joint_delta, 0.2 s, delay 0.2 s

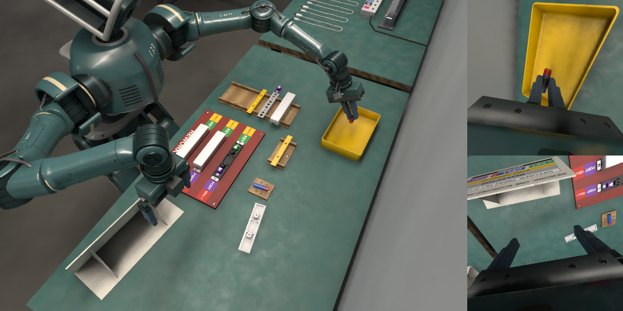R joints 116 51 -96 94 -72 103 -136, 459 -269 994, 0 0 -100, 0 100 0, 110. L joints 97 46 -109 59 -87 50 -73, 681 404 834, 52 1 -85, -85 -3 -52, 12. Torso joints 260. Base. Camera 810 -506 1682, -35 50 -79, 83 56 -1

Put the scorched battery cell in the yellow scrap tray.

L424473528400530428416494 B500500500
